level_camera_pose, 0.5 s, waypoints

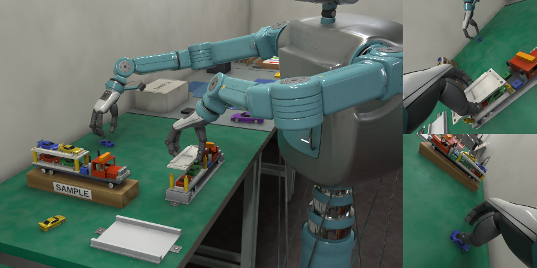R -315 530 1407, 0 100 -1, -62 0 -79, 28, tips 16 27 123, 23 70 125, 7 71 125. L -33 484 1111, 0 100 0, 93 0 -37, 47, tips 15 -16 124, 24 -77 125, 6 -77 125. Base. Camera 589, 0 36 93, 100 -1 0
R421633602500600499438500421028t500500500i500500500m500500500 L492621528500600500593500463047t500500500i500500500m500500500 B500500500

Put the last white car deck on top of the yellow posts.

R417635608500600500434500425037t500494501i500502500m500502501 L492624529500600500593500464032t502474495i499514498m500513497
